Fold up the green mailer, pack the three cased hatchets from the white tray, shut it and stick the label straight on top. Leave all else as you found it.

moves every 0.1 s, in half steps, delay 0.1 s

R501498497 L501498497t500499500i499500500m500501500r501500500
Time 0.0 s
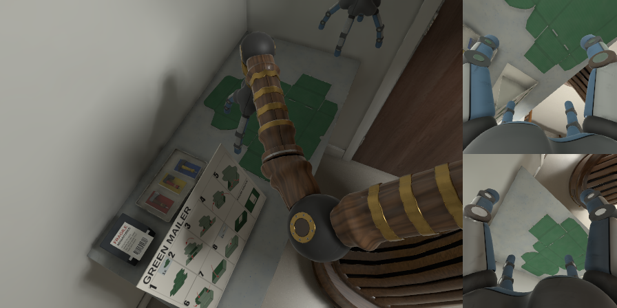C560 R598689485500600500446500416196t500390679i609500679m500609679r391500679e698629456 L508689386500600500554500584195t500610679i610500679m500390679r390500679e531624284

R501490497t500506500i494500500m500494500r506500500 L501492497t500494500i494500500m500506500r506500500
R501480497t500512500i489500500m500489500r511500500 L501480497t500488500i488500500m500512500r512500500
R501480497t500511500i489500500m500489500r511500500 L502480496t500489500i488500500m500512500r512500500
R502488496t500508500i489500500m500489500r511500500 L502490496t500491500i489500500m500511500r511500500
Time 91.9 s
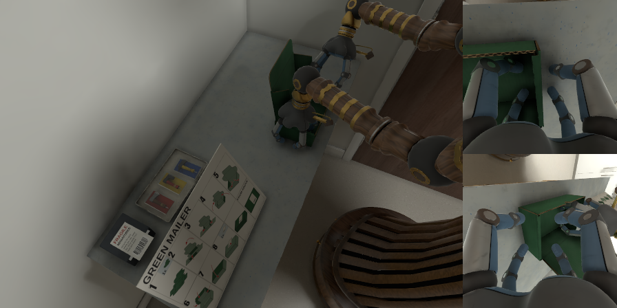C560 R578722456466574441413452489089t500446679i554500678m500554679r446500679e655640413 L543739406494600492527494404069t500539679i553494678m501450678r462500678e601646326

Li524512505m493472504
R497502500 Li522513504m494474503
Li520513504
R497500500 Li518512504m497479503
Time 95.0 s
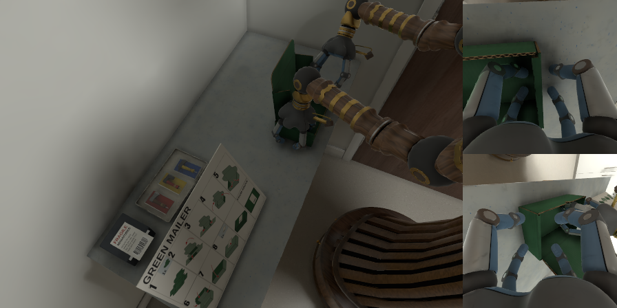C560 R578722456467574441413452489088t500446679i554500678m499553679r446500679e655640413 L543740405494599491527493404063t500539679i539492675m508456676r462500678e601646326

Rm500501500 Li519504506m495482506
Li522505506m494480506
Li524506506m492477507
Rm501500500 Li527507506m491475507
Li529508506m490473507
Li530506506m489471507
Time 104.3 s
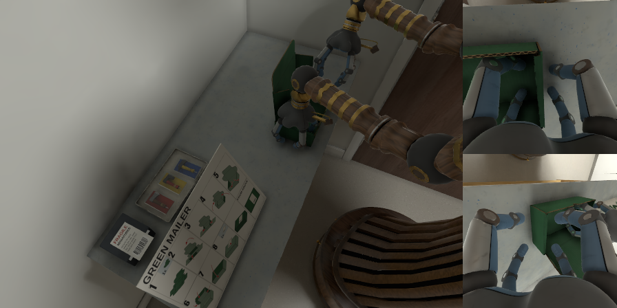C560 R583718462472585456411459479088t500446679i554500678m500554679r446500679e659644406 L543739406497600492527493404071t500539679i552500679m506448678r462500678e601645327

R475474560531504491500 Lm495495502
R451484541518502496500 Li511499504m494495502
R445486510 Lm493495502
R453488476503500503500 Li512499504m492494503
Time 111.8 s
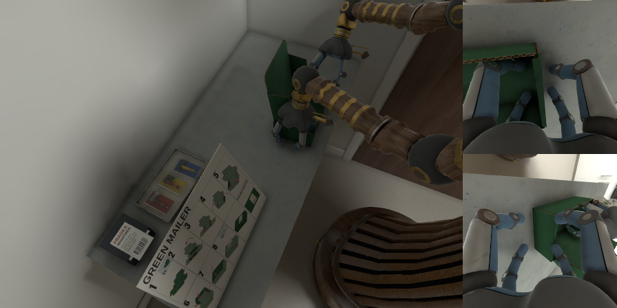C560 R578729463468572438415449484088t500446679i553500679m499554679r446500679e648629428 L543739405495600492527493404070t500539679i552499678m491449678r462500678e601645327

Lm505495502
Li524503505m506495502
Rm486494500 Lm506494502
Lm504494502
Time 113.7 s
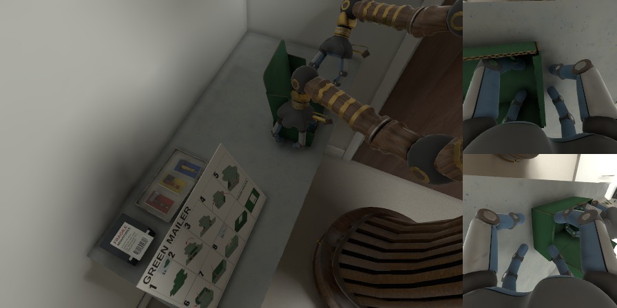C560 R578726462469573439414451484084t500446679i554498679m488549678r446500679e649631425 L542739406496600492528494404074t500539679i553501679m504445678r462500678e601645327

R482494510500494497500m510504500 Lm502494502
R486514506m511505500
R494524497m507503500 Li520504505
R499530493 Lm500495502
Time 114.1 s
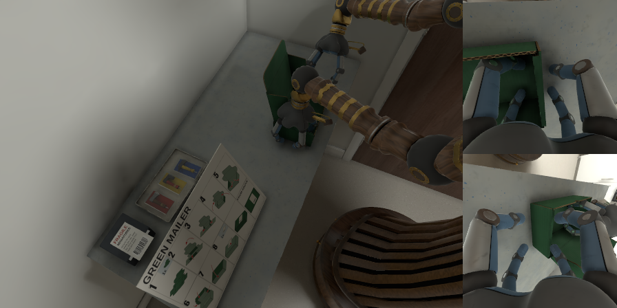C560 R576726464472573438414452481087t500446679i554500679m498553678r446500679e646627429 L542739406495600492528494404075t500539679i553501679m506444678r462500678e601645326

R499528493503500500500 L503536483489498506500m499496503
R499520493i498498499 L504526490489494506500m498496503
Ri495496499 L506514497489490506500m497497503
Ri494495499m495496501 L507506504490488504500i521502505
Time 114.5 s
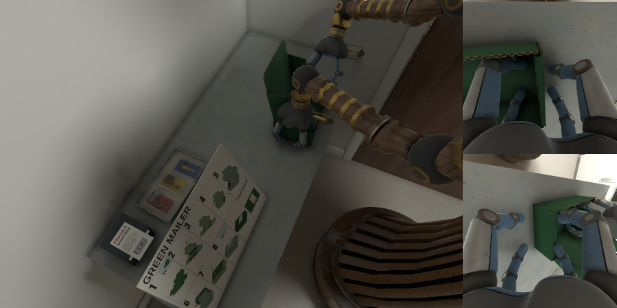C560 R575729463471573438415451482092t500446679i558503679m504557679r446500679e643622433 L543739406495600492531493405075t500539679i552502679m506445679r462500678e601645327

Ri493494499m494494500 L506488506496490501500m496496502
R501508496i492494499 L504452499510494496500m495497501
Ri491494499m493494500 L503420491518498493500i507498500m497503498e511518455
Ri490493499m492494500 L506410486513500496500i487497497m498506498e510512467
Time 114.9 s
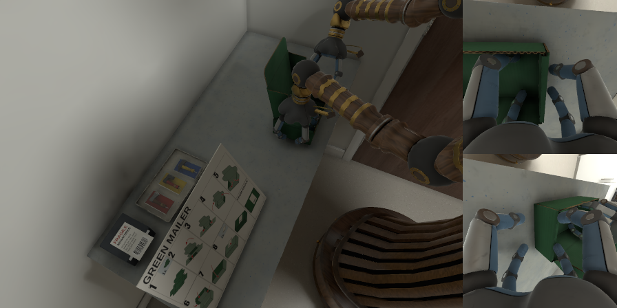C560 R575730464472573437415451482090t500446679i558503679m503556679r446500679e643623433 L544729407499600498536498407077t500539679i571503684m500443681r462500678e603647322

Ri490493499m492494500 L511424497i480497495m500507498
Ri490492499m493493500 L519454521i482497495m500506499
Ri490492499 L524482538i488499497m500506499
Ri490492499m493493499 L517506528i493500499m500505499
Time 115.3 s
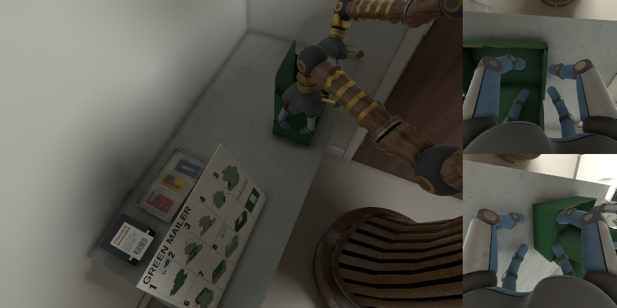C560 R575729463471573438415451482090t500446679i556502679m501556679r446500679e643623433 L547718409499600500536500407070t500539679i552500679m500449679r462500678e604647321

Ri489491498m493493499 L506520511i494500500m500505500
Rm492492499 L501526499i495500500m500505500
Ri488490498 L500526497i495500500m500505500
Ri487490498 L500522497i499500500m500501500
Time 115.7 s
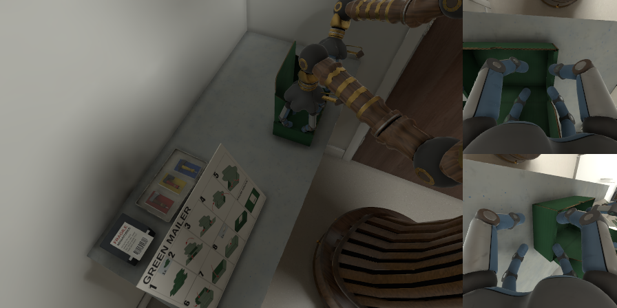C560 R575729463472573437415451482090t500446679i556502679m501556679r446500679e643623433 L548721412499600499536499407063t500538678i545500679m500455679r462499678e605646325

Rm492491499 L499526496i496500500m500504500
Rm493491498 Li495500500m500504500
Ri488489497m493491498 Lt500502501i498500500m500502500r498502501
Lt500493498i487500495m500513495r512502496
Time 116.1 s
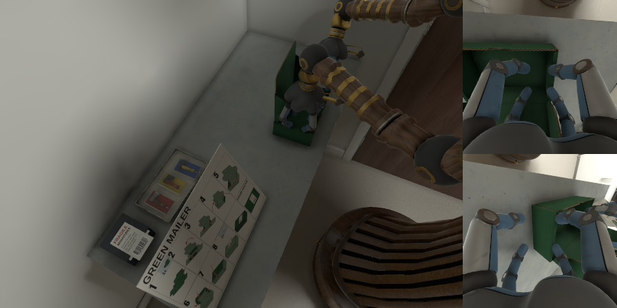C560 R575729463471573437415451482090t500446679i555502679m500555679r446500679e643622433 L548722412499600497537498407058t500538677i540500679m500460679r462499677e605645326

Rm493490498 Lt500484494i477500489m500524489r524501490
R503514500i488489497 L494512497507500501500t500484494i477500489m500523489r524501490
R503518500i488488497 L482476499510496510500t500498499i497500498m500503498r503500498
R504522499m492490498 L477438500511490517500t500522505i524500507m500476507r474500507
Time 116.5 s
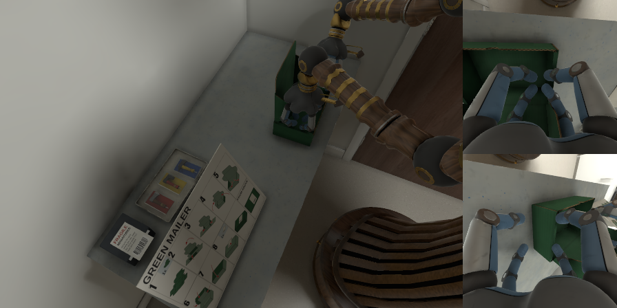C560 R575729463471572437415451482089t500446679i556501679m501555679r446500679e642621434 L546721412496600499538501407024t500524672i519500669m500481669r483500669e605646324

Rm491490498 L483432517513482524500t500532507i537500510m500463510r462500510
Ri485489497 L495450537513480530500r469500507e521500501
R504520493 L514474554510488532500r481500503
Ri486489497 L524494563509498534500r493500501
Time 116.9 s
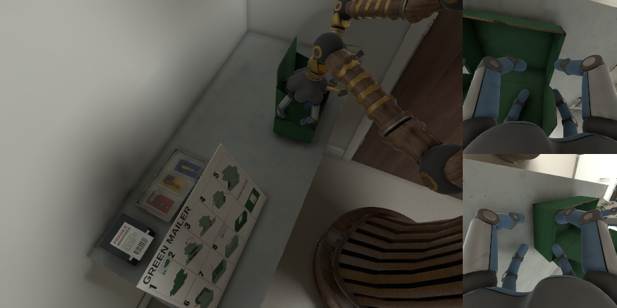C560 R575729464471572437415450482088t500446679i555500678m500554678r446500679e642619436 L544710418479598505547515413088t500555679i553500679m500447678r447500679e607647322

L509508565509500534500
Ri486490498 L489518562510502532500r500498500
L472522554510502530500m500499500
L468518541509502523500r503496499
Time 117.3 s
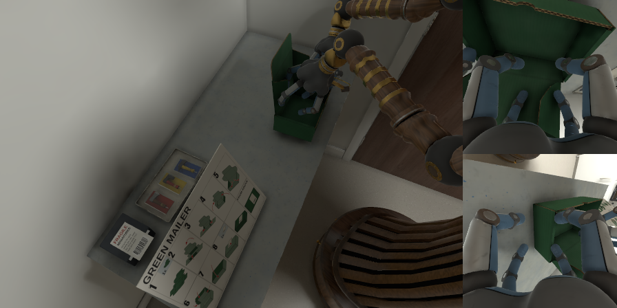C560 R575729464471572437415450482087t500446679i554499678m499553678r446500679e642619436 L544712432455589511541531414091t500556679i556500679m500446678r441503679e611645326

Rm494493500 L477510520506502511500m500496501r503495499
Rm495494501 L500502497501502499500m500494502
Rm496495502 L534496469496508484500m499493502
L559494449491512475500m499493502r502497500
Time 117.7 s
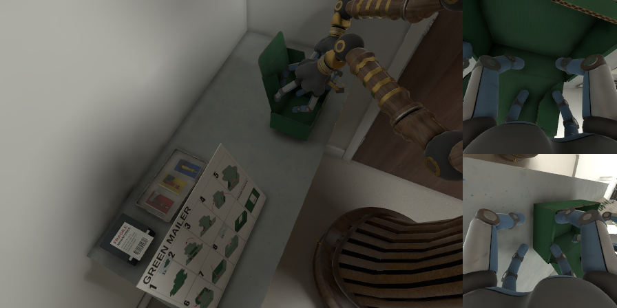C560 R575729465470572437415450483086t500446679i555500679m498552677r446500679e642620436 L543713433452587513538534414092t500556679i556500679m500444679r443500678e611646325

R504520487m496495502 L570494440490512470500
R504518487i484489496m495496501 L573492440489512469500m500500499
R504516487 L572492439489512469500m500502499r500501501e498510465
R506514489m496496501 L562494446489510472500r499502501
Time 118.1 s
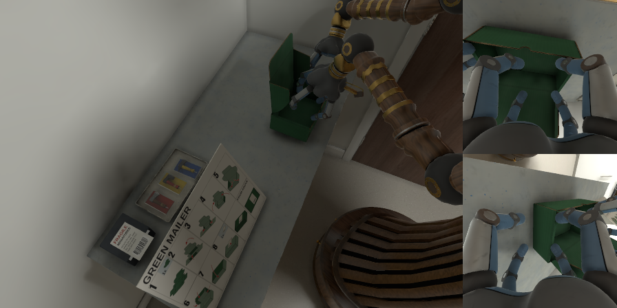C560 R575729464470572437415450483086t500446679i555500679m499552678r446500679e643621435 L558712423470595511536522409095t500556679i556500679m500442679r445498678e610649317

Ri484489496m496497501 L537496469491506483500r499502500
Ri484489496
hold
Ri484489495m497498502
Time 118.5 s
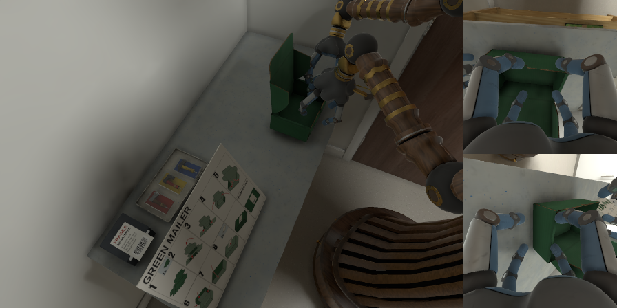C560 R575729464470572438415450483086t500446679i554500679m498552678r446500679e643622434 L564712417480598508535515407094t500556679i556500679m500443679r444500679e609650312

Rm498498502
Rm498499502
L500500494
Rm498499501 L500500494
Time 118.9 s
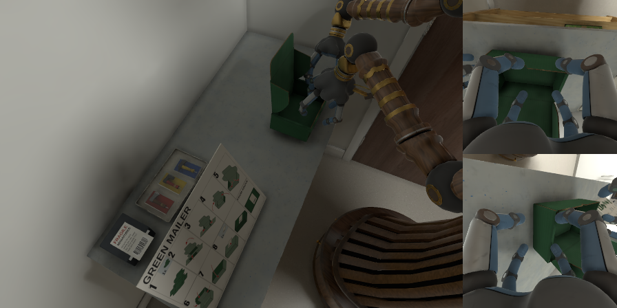C560 R575729464470572438415450483087t500446679i555500679m499552679r446500679e644622434 L565712417480598507535514407094t500556679i556500679m500443679r444500679e609650313

hold
Ri483489494m499500501
hold
hold
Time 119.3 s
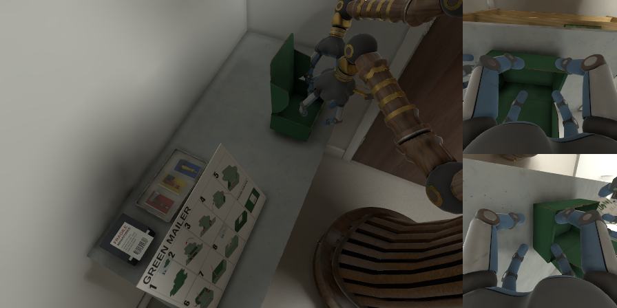C560 R575729464470572438415450484087t500446679i555500679m499553679r446500679e644622434 L565712417480598507535514407094t500556679i556500679m500443679r444500679e609650312

R500512486m499500502
R497508483
R497506483m499501502
R498500484i483489495
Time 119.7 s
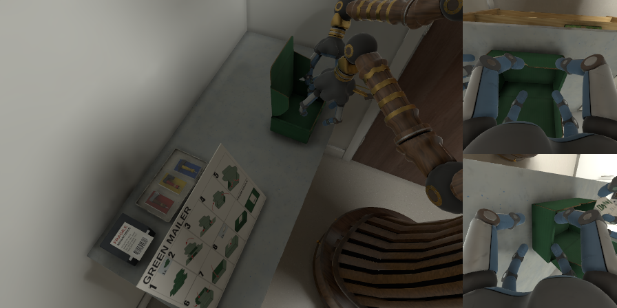C560 R574729463470573438415451483087t500446679i553499678m500553679r446500679e644624432 L565712417480598507535514407094t500556679i556500679m500443679r444500679e609650312

R501492493504500499500i485490496
R503486503504504499500i488492497
R507480507503506500500i491494498m501501499
R507476507503506500500i496498500
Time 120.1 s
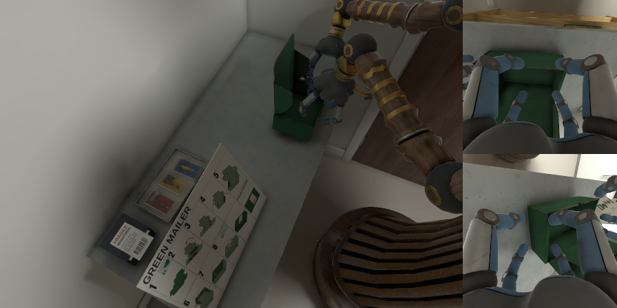C560 R574727463471574439413453484088t500446679i542491675m498553680r446500679e646628427 L564712417480598507535514407094t500556679i556500679m500443679r444500679e609650312

R506484500i505504503
R501492499i512509504m501500499
Ri512509503
R500498497i509506502
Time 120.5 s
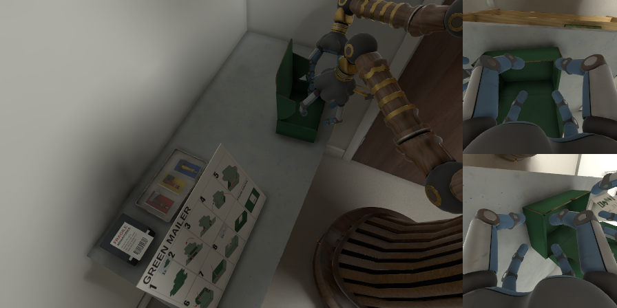C560 R575724464470574440413453486088t500446679i547496678m499553679r446500679e648631424 L565712417480598507535514407094t500556679i556500679m500443679r444500679e609650312

hold
hold
R503498494i501500500
R504496493
hold
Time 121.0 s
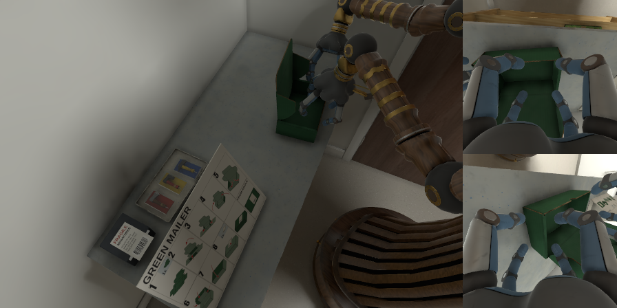C560 R575724464470574440413453486088t500446679i553500679m500553679r446500679e648631424 L564712417480598507535514407094t500556679i556500679m500443679r444500679e609650312

hold
hold
R499498493 L500500494 B501500499
R496496490 L497498489 B502499498
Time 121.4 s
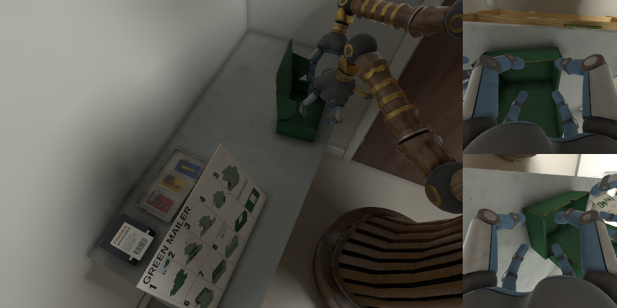C560 R576724464470574440413453486087t500446679i554500679m500553679r446500679e649632424 L564712417480598507535514407094t500556679i556500679m500443679r444500679e609650312

R491498483500498500500 L494498483 B503498495
R487498479500496500500 L491500477500498500500 B504497493
R485498472500496500500 L490500470500496500500 B506496491
R480498466501496501500 L488500466500494500500 B507494489
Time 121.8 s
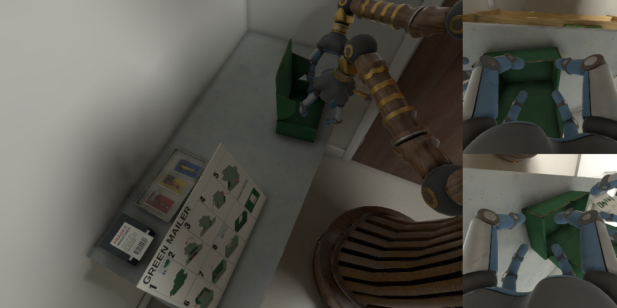C560 R575724463470574440413453485087t500446679i554500679m500553679r446500679e649632424 L564712416480598508534514407094t500556679i556500679m500443679r444500679e607651311

R476500461501494501500 L486500459500494500500 B508494487
R474498457500494500500 L484500455500494500500 B509493485
R472496453500494500500 L481500450500494500500 B511493484
R470498449499494501500 L480500447500494500500 B511492483
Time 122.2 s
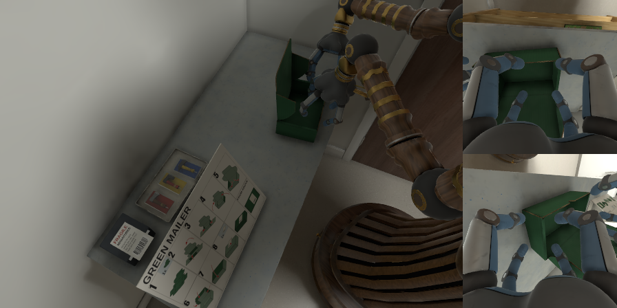C560 R576724463470575441413453485088t500446679i554500679m500553679r446500679e652635423 L565712416480598508534514407094t500556679i556500679m500443679r444500679e602653309

R466500447499492502500 L479500445498492499500 B512492482
R466498445500492500500 L479500441498492499500 B512491480
R466498444500492500500 L479498441500492500500 B513490479
R465498441500492500500 L476498440500492500500 B513490479
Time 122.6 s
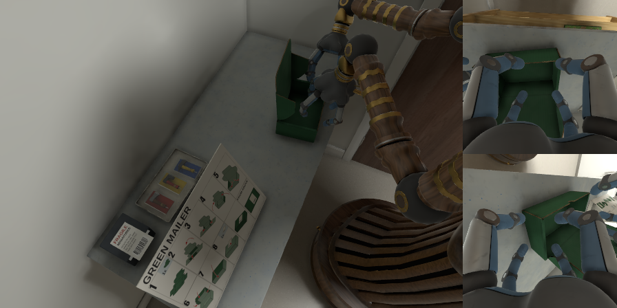C560 R576724463470574440413453485088t500446679i554500679m500553679r446500679e656637425 L565712416480598508534514407094t500556679i556500679m500443679r444500679e591654308

R465498443499492502500 L478500440500492500500 B513491480
R465498444499492502500 L478500439500492500500e458496449 B513491480
R465498443500492500500 L479500440498492499500e458494452 B513491480
R467498446500494500500 L478500444499492497500 B512491481
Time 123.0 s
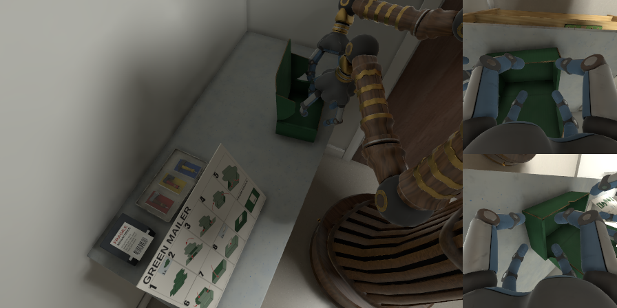C560 R576724463470574440413453485088t500446679i554500679m500553679r446500679e659639427 L565712416480598508534514407094t500556679i556500679m500443679r444500679e580653307

R470498448499494502500 L480500448500492500500 B511491482
R472498451499494502500 L483498449500494500500 B511492483
R475498458500494500500 L487498454498494499500 B510493484
R476498462500494500500 L485500460498494499500 B509494485
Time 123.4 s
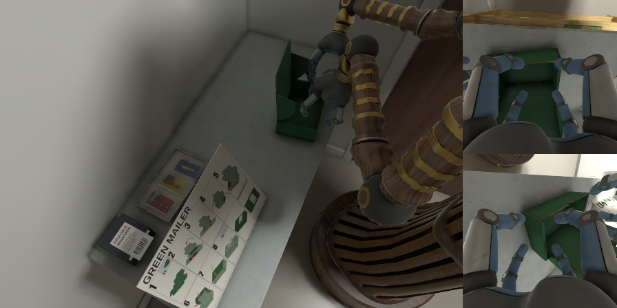C560 R576724463469574440413453486088t500446679i554500679m500553679r446500679e662640429 L565711416480598508534514407094t500556679i556500679m500443679r444500679e572651307

R478498466 L487500464500494500500 B508494487
R482498471500496500500 L489498468500496500500 B507495490
R488498477500496500500 L493500475500498500500 B505496492
R492498482 L495500481500498500500 B504497493
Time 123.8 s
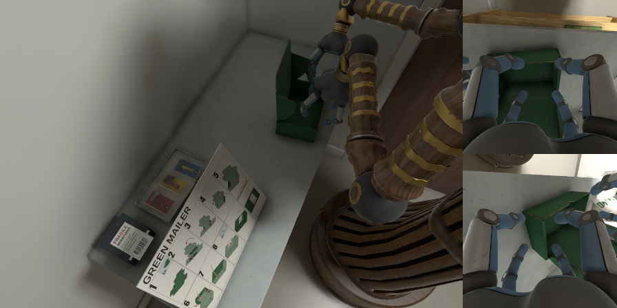C560 R576724463470574440413453486088t500446679i554500679m500553679r446500679e664640430 L565712416480598508534514407094t500556679i556500679m500443679r444500679e568649307

R496498486499498502500 L498498487 B503498495
R499498493
L501500498
hold
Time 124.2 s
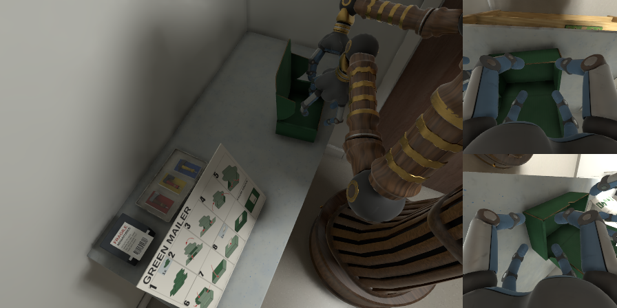C560 R577724463469574440413452486088t500446679i554500679m500553679r446500679e665640431 L565712417481598508534514407094t500556679i556500679m500443679r444500679e566648308

hold
hold
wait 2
R503496499 L503498499
Re500512500 Le503514504
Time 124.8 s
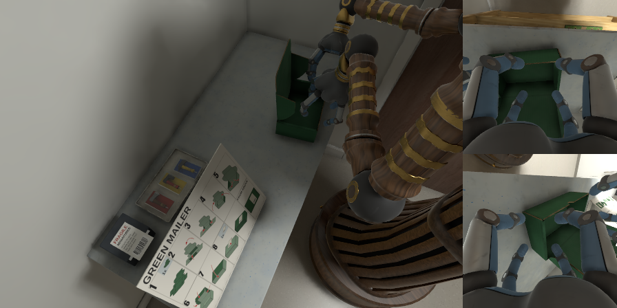C560 R577724463469574440413452486088t500446679i554500679m500553679r446500679e664640431 L565712417481598508534514407094t500556679i556500679m500443679r444500679e566648308

Re502526496 L501496498e503526506
Re504534497 Le503534506
Re503534499 L503498499e505536507
Re501534498 Le505536507
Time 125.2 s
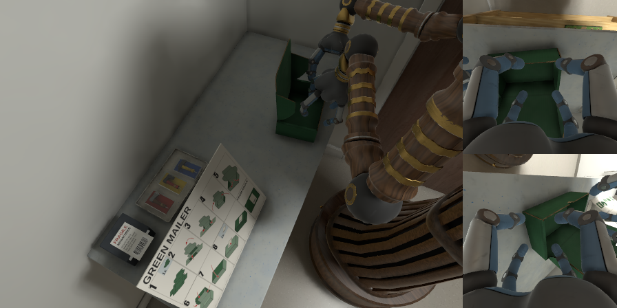C560 R577724463469574440413452486088t500446679i554500679m500553679r446500679e666645429 L565711417481598508534514407094t500556679i556500679m500443679r444500679e567652308

R501498498e500530500 Le504534509
R501500498e499522502 Le504528509
Re498512504 L503500499
hold
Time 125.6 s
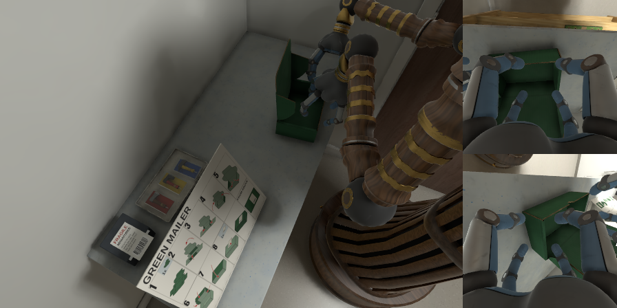C560 R576724463469574440413452486088t500446679i554500679m500553679r446500679e667653428 L565712417481598508534514407094t500556679i556500679m500443679r444500679e567660309

hold
R498498512504492497500 L498506449499492497500
R493498526508482498500 L492512398498486495500
R488494530509480496500 L479512379498486495500
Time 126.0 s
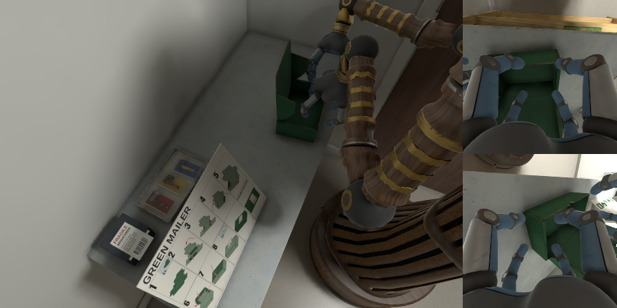C560 R576724465472575440414453481088t500446679i554500679m500553679r446500679e663650432 L565713409481598507538513408094t500556679i556500679m500443679r444500679e563656299

R489498524509482496500 L464510387498490495500e462446393
R492508514506488497500 L437506407498496495500e465446408
R499520502503496499500 L412504427498502495500e474452427
R501528494 L397502451498502495500e477466454
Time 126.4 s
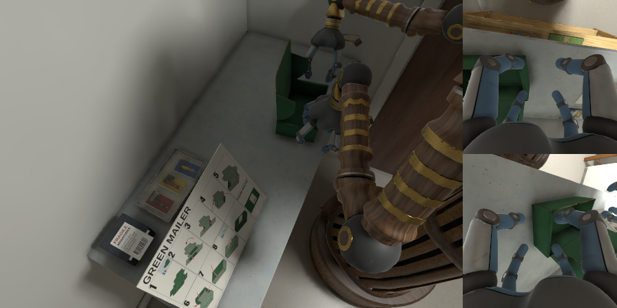C560 R574724470481578441415457470088t500446679i554500679m500553679r446500679e658646438 L557715389484599505543512411094t500556679i556500679m500443679r444500679e557647282

R503528495 L388502471497502496500e477478479
R502520496 L383500489497502496500e476490503
L382502500497504496500e472498519
R502516492i496497500m496498501 L381502510499504497500e468502530
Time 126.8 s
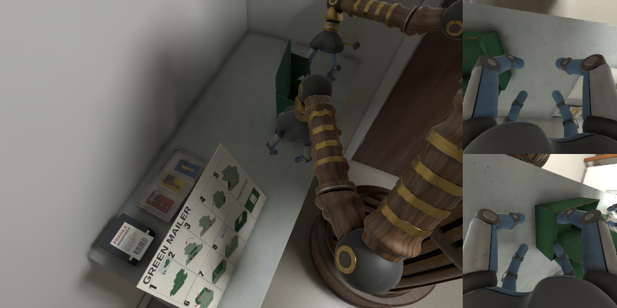C560 R574728470480577440416455470090t500446679i557502679m503556678r446500679e657644440 L529715382489599504542508409094t500556679i556500679m500443679r444500679e551641277

Ri495497500m495497501 L380500515499502497500e461502538
Ri494496500m494497501 L383500519498502499500e455502546
Ri493496500 L385502519498502499500e448498549
Ri492496500m493497501 L384502521498502499500e444490549
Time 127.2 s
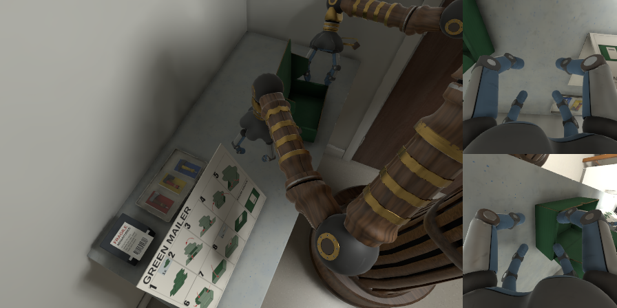C560 R574728470480577439416455470089t500446679i558502679m503555679r446500679e657644440 L503716385493600503540505408094t500556679i556500679m500443679r444500679e541641286

Rm492497501 L383502519500502500500e438482551
Ri491495500 L382504516498502499500
R503516490m491497500 L382504511499504497500
Ri490495499 L383504505499504497500
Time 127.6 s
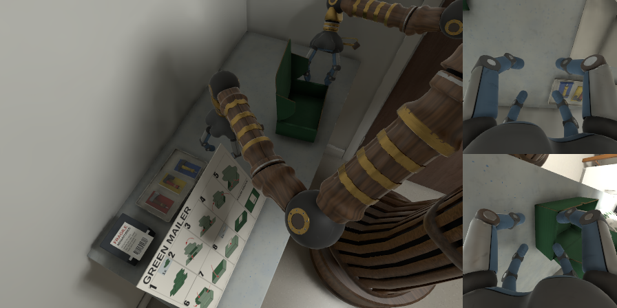C560 R574728470480577439416454470089t500446679i557501679m503555679r446500679e657644440 L480717388496600501539503408094t500556679i556500679m500443679r444500679e530638295

Ri490495499m491497500 L383504493498504499500
Ri490495499m490497500 L386502475498504499500
Ri489495499 L397502455498502499500
L430522440500502500500
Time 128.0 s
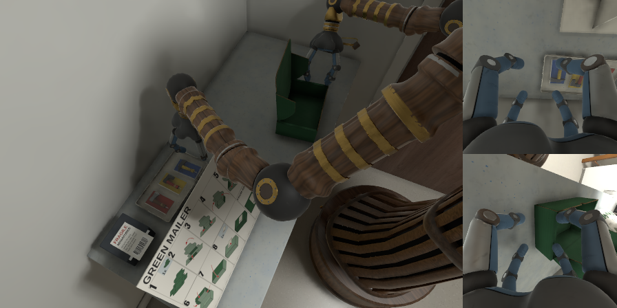C560 R574728470480577439416454470088t500446679i556501679m502554679r446500679e657644439 L454718387500600500536500407094t500556679i556500679m500443679r444500679e516629305

Ri488494499m489497500 L464540437
Ri488494498 L490530460
L499508486
hold
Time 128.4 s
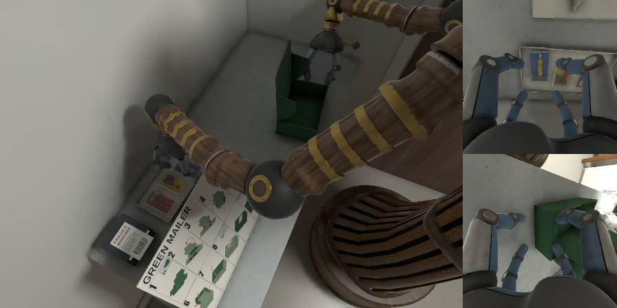C560 R574728469480577439416454470088t500446679i555501679m501554679r446500679e657644439 L443724376501600501535500406094t500556679i556500679m500443679r444500679e514627304

Ri489494498m490496500
hold
Ri488493498
Rm489496500 L504498500
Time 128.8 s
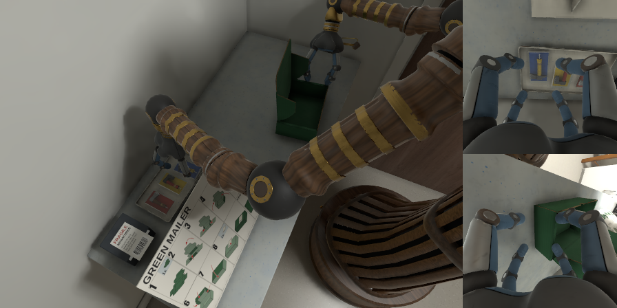C560 R574728469480576439416454470088t500446679i555501679m501554679r446500679e657644439 L443724375500600500535500406094t500556679i556500679m500443679r444500679e514627304

L504498502
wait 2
Ri487493498
Rm489497500
L504512502
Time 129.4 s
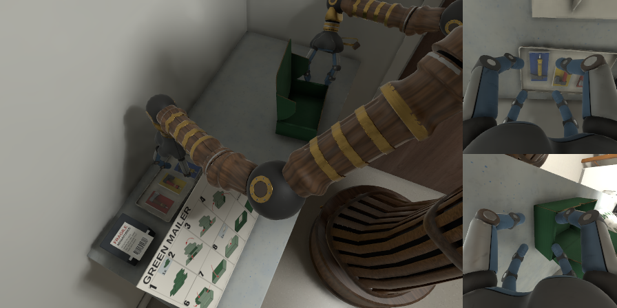C560 R574727469480576439416454470088t500446679i555501679m501554679r446500679e657644439 L443724376500600500535500406094t500556679i556500679m500443679r444500679e514627304

Ri487493497 L504536505500502500500
Rm489497500 L506550506
L504548505
Ri490495498 L503540504
